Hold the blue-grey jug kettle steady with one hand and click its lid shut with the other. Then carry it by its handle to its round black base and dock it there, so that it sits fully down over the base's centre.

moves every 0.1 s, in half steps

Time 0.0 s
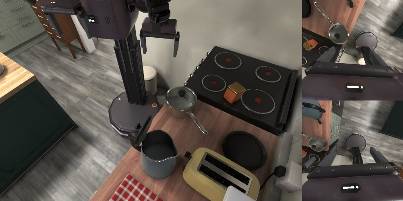C553 R429577383500600500403500525110e372512433 L504601383500600500403500524110e547522446

R499498502 L499498502
R499494502 L499492502
R497480505e502482499 L499480502e499480496
R497464505e499464498 L497464503e499464496
R497452505e504456499 L497452505e498454499
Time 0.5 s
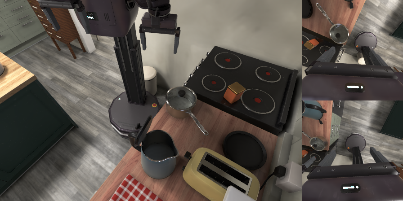C553 R429571383500600500403500525110e373507434 L504596383500600500403500524110e547518446

R497450503e506458500 L497448505e498456499
R499452502e506458500 L499452502e498456499
R499460502e504460499 L499458502e499458496
R499470502e498464492 L499470502e502462493
Re495480491 L499486502e503476491
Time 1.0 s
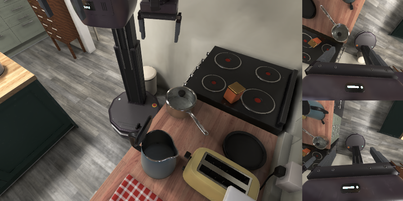C553 R429561383500600500403500525110e373496434 L504585383500600500403500524110e547507447

hold
hold
hold
hold
R503510497496496499460 L498500494494500502460
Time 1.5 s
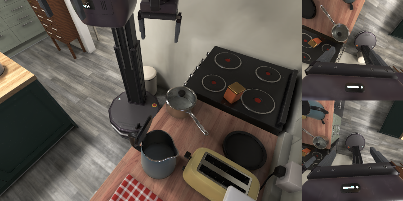C553 R429561383500600500403500524110e372495433 L504585383500600500403500524110e547506446

R508524485493490496460e484526469 L496504480489500505460
R514540471488484493460e472544450 L495512464482500510460
R519554459483478493500e470546451 L495516449474500512500
R521562454479474492460e475536466 L495518441471500513500
R524564455478472490463e478530477 L492518440467500514460
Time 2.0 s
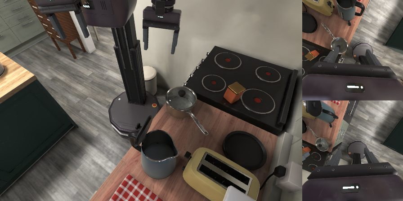C553 R434575372507599486400508505065e366504423 L503590370489597479403495525078e554514446

R525562459478472490500e480530477 L490520440467500514460
R523562459478474488500e482534474 L488520441466500512460
R523562458478472488500 L486522440466498512460
R522562456478472490500 L483526436466496512460
R522560456478472490500 L480530435466496512472
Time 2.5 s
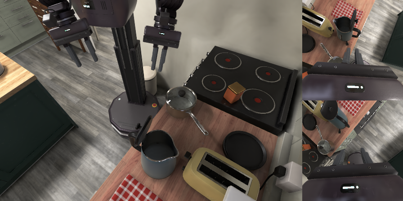C553 R441593360522593471404516476050e361514416 L499597352478584450404490526006e561527444

R523558458478472490500 L477534438466494511500
R523558459476472491500e491538478 L467540441464490507500
R521558460476472491500e494540479 L460544445466488504500
R521558460478472490500e493546477 L458536452467486502500
R523558459478472490500e495550476 L462524457466486498500
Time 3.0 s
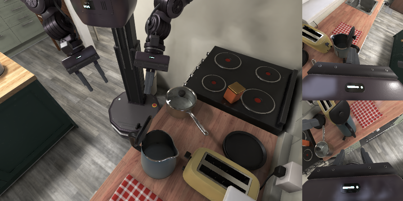C553 R448609347540583461416516449050e358525410 L490607336481563425402493519000e565542431

R523558459478472490500e497552476 L467508468467486495500
R524558461478472488500e501556477 L473496481471488494500
R524558461476472489500 L480490489477492494500
R524558461476472491500 L488490495484494496500
R523560459478472490500
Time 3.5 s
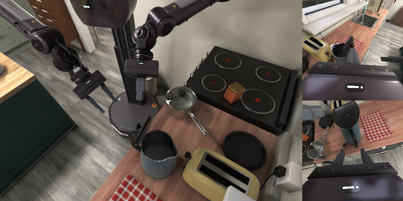C553 R456626336558570458434510426050e359540404 L485607331490547412401500511000e564557423

R525562459478472490500
R524560461478474490500e533570479
R522556464481476491500
R517542472484480495500
R510528484488486495500
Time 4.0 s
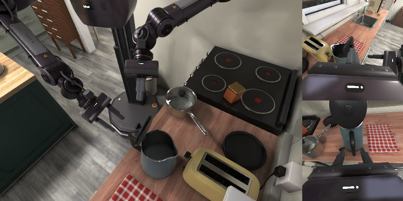C553 R462641326571558461452501412050e366558400 L485607331490547412401500511000e564557423

R502512493
hold
R499496502
hold
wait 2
R497498505 L497496505
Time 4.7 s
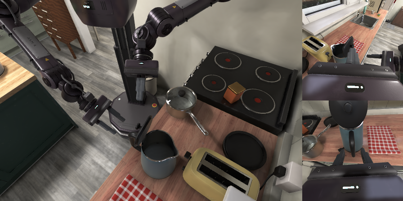C553 R462642325572557461453500412050e367561400 L485607331490547412401500511000e564557423

R497496505
hold
hold
hold
R508506498
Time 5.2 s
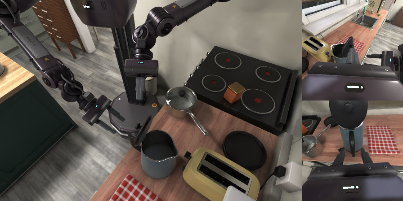C553 R462642325572557461453500412050e367560400 L485606331490547412401500511000e564557423

R520516492
R535526485
R546534480
R550536479e568562502
R545534478e567564509
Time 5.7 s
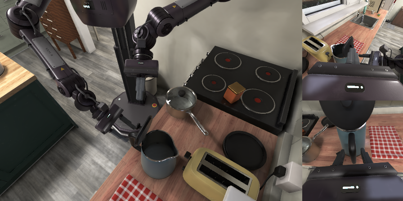C553 R474650319572557462453500412050e379571399 L485606331490547412401500511000e564557423

R533528484e560552511
R522516491e547538511
R510504497
R501500502
hold
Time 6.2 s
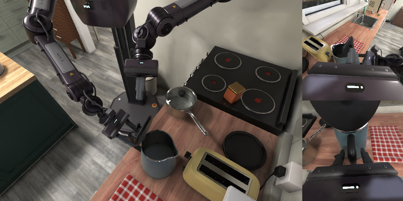C553 R478654317572557461453500412050e388579401 L485606331490547412401500511000e564557423

hold
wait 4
R497498505
hold
hold
R499498504500500500460 L498510494
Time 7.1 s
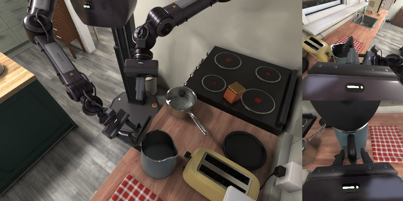C553 R478654317572557461453500412050e388579401 L485607331490547412401500511000e564557423

R499498504500500500460 L497526482
R499498502500500500460 L498542467
L504552457
L525546457
R497496505500500500460 L547534463
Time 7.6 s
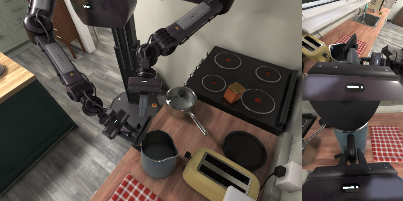C553 R478654317572557461453500412023e389579401 L489619320490547412401500511000e563567420

R497494505500500500473 L561526467
R497494505 L564526470
L554538473
L544552478
L533556486
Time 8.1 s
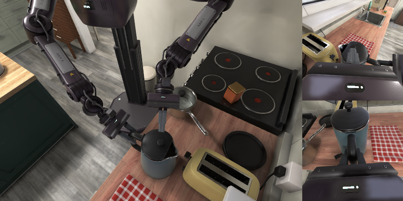C553 R478654317572557461453500412023e388579401 L504630312490547412401500511000e564565422

L522550491
L510542499
L501530504
L500528506
L498534507
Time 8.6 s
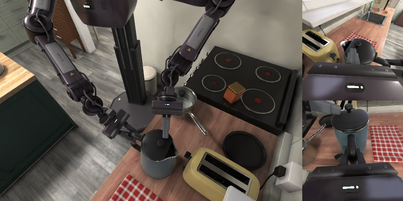C553 R478654317572557461452500412023e388579401 L506637310490544411401499511000e563571421

L498534507
L499532509
L499516509
L499496509
L498460507
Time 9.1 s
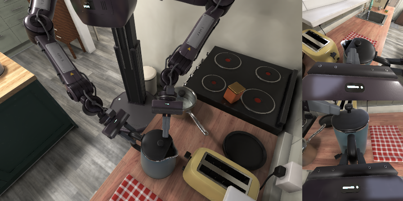C553 R478654317572557461453500412023e389579401 L506637311490546412401500511000e563570421

L498426513
L502418541
L503430564
L504448560
L503468543
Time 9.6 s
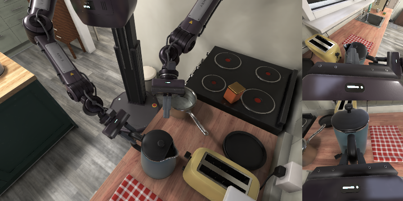C553 R478654317572558461452500412023e388579401 L507619322490547412401500511000e564546426

L501484523
hold
hold
hold
hold
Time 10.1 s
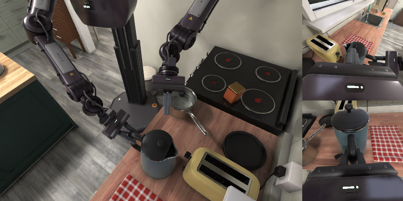C553 R478654317572558461453500412023e388579401 L507618323490547412401500511000e564542427

R497494505
R498492507 L497496505
hold
R495494506 L499496504
R495494506499500498500
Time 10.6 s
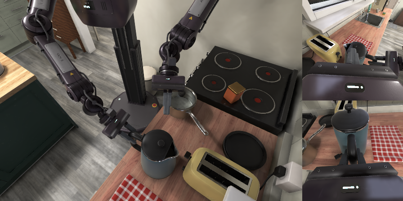C553 R478654317572558461453500412023e388579401 L507618323490547412401500511000e564542427

hold
R497492505499500498527 L497498505500500500540
L497498505500500500540
L499496504500500500540
L499496504500500500540
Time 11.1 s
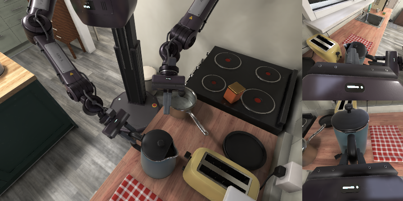C553 R478654317572558461452500412025e388579401 L507618323490547412401500511005e564541427

L499498504500500500540
R494500506500500500500 L499498502500500500538
hold
hold
hold
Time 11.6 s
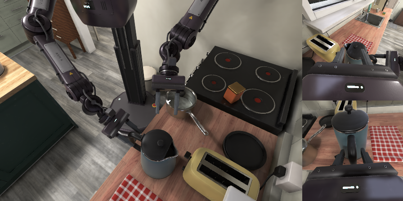C553 R478654317572557461452500412050e387579401 L507618323490547412401500511050e564542427

R499498504
R492492509
R481484514
R465472521 L493500504500496500500
R446458529 L484506503502492499500
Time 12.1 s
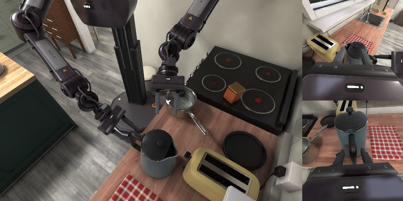C553 R473650320572557461452500412050e380575400 L507619323492548412400500509050e564542427

R432450537e413450502 L471514501504484501500
R425452548e411446508 L460522500507474504500
R422460553 L454528499512470505500
R421464557 L449530499511468503500
R423468557 L449528499511466503500e439666445
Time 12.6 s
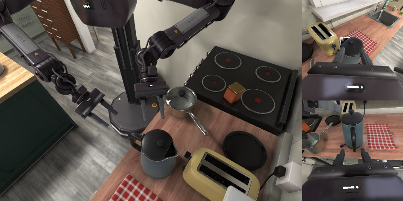C553 R452638333572557461452500412050e354562404 L495626322512555417401497483050e562572419

R425472556 L450526501511468503500e415658447
R426474554 L450524501511468503500e391658458
R425474556 L448528501512468505500e372646478
R422472559 L447532504514466504500e372614485
R420470560 L445534506513464502500e382574477
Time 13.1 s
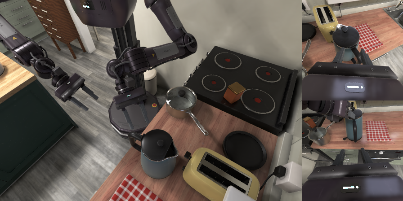C553 R432631348572557461452500412050e333554417 L482634322534565432412497453050e533611411

R421470557 L443530505511466503500
R425474556 L445528504511468503500
R434476550e449498572 L453526502509472503500
R450482536 L465520502507478504500
R470490524 L478512505505486503500
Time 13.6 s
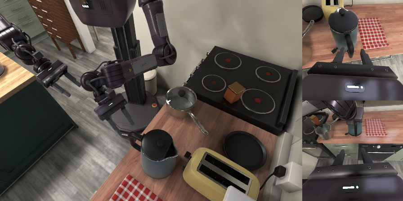C553 R414624360572557461452500412050e318551437 L469641322548571449427500432050e510618404

R489496512
hold
hold
R502498501
hold
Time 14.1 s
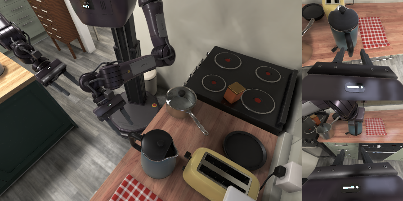C553 R414624361572557461452500412050e317550439 L468641322548572450428500431050e508618403

hold
R502500499 L500500500
R502502499 L502500499
hold
hold
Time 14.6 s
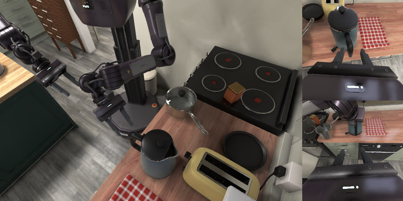C553 R414625361572557461452500412050e317551438 L468642322548572450428500431050e509618403

hold
L510508499500494500500
L523518493500488500500
L533532486500482500500
L542542481500478500500
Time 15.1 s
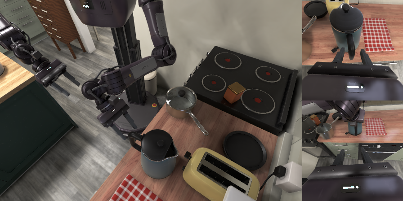C553 R414625361572557461452500412050e317551438 L474647319553572455435500424050e509617402

L544546480500476500500
L540542481498476501500
L533534486498480501500
L524526491500486500500
L519518494500490500500
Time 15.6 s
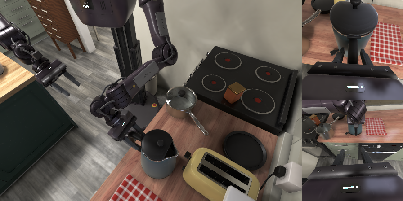C553 R414625361572557461452500412050e317551438 L483657314561572466451500413050e510614398

L513514496500494500500
L508506500500496500500
hold
hold
hold
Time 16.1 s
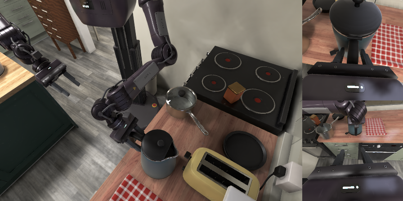C553 R414625361572557461452500412050e317551438 L484659314562572467453500412050e510613397

hold
hold
hold
L502500501
hold
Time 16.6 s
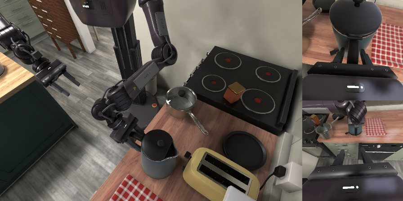C553 R414625361572557461452500412050e317551438 L484659314562572467453500412050e510613397

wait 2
L502498501500500500460
L502498501500500500460
L502498501498500501460
hold
L502500501500502500500
L502500501500502500460
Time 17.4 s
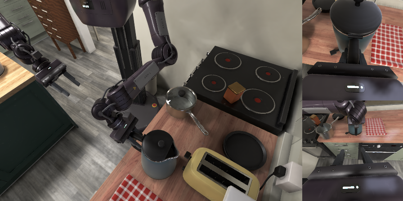C553 R414625361572557461452500412050e317551438 L484659314561571467452500412024e510613397

hold
hold
hold
hold
hold
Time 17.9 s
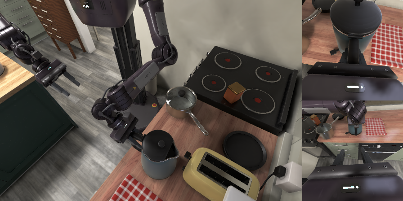C553 R414625361572557461452500412050e317551438 L484659314561571467452500412024e510613397

hold
R502500501
R504500501
hold
hold
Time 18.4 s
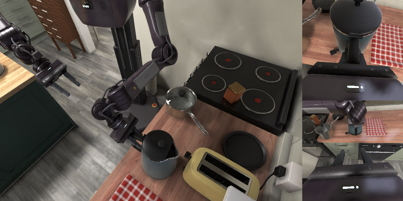C553 R414625361572557461452500412050e317551438 L484659314561571467452500412024e510613397

hold
R502498501 L505486509500504500500
L507472517500510500500
R503496503 L509450529500518500500
L508430541496524495500e528518536
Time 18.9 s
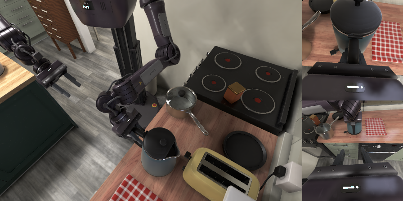C553 R415625360572557461452500412050e318551438 L486654318555575462443500418024e514616403

L507410550494528494500e527518540
L508408552494528494500e524516543
L513414555492528494500e523516547
L521424556494524494500e521518554
L538434562494518494500e519516561
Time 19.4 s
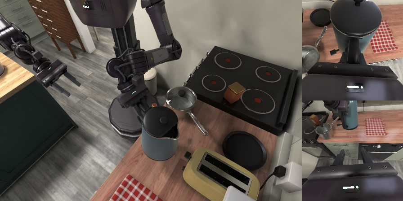C553 R415625360572557461452500412050e317551438 L491634332544574449424500435024e518624420

L552444568494512494500e520512571
L568456571e526506578
L579468568493498496500e528502579
L591476552493494496500e526496572
L600480534494494495500e519494557
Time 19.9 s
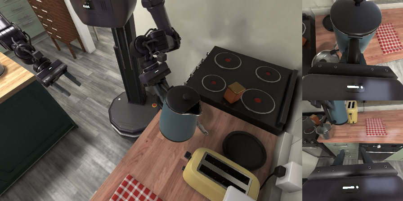C553 R415625361572557461452500412050e318551438 L513628348543573447423499436024e520628444

L603482517496494495500e514494540
L606484505496494495500e509496522
L608484496494494495500e510496505
L606484493494494495500e515496493
L604486485494494495500e527492479
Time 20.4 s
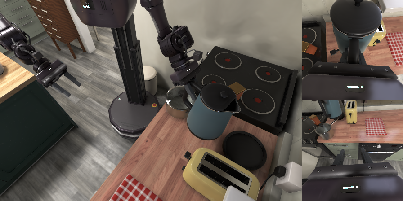C553 R415625360572557461452500412050e318551438 L542628348546573450426500433024e516629451

L604488477495494497500e544488472
L601490467495494497500e567476473
L598492460494494495500e592464478
L594496452e602452486
L587502450494496495500e600444492
